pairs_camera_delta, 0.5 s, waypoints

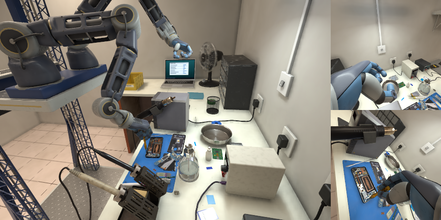R -93 115 679, 8 83 56, 94 -25 24, 1, tips 13 33 103, 20 46 105, 4 48 105, -9 32 49. L 79 -245 757, -10 95 -30, -98 -4 21, 14, tips 14 -21 91, 14 -58 92, 5 -36 62, -9 -34 55. Camera 516, -6 -89 -45

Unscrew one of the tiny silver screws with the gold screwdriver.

R: position x=+1 y=-1 z=-1 rotation rx=+1.5 ry=+27.4 rz=+13.8 grip=-1 thumb thumb_x=+1 thumb_y=+15 thumb_z=-6 index index_x=-2 index_y=-7 index_z=-3 middle middle_x=+1 middle_y=-10 middle_z=-5 ring ring_x=+0 ring_y=+0 ring_z=+0 | L: position x=+0 y=+0 z=+0 grip=+1 thumb thumb_x=+0 thumb_y=+0 thumb_z=+0 index index_x=+1 index_y=+0 index_z=+0 middle middle_x=+0 middle_y=+0 middle_z=+0 ring ring_x=+0 ring_y=+0 ring_z=-1
